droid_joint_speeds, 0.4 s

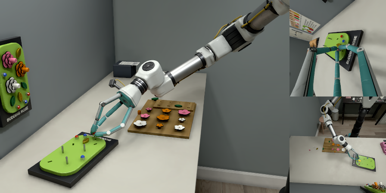R joints 37 50 -70 82 -46 22 -87, 618 -91 836, 46 73 -50, -27 -42 -87, 7, tips 0 -8 198, 10 3 199, -11 4 199. Torso joints 423. Base. Camera 243 655 1260, 25 -90 -35, -96 -27 -1

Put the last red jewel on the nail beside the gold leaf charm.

[-0.03, -0.05, 0.02, -0.05, 0.01, 0.00, -0.04, 1.00, 0.000, 0.000, 0.000, 0.000, 0.000, 0.000, 0.000, 0.000, 0.000, 0.000, 0.000, 0.000, 0.000]
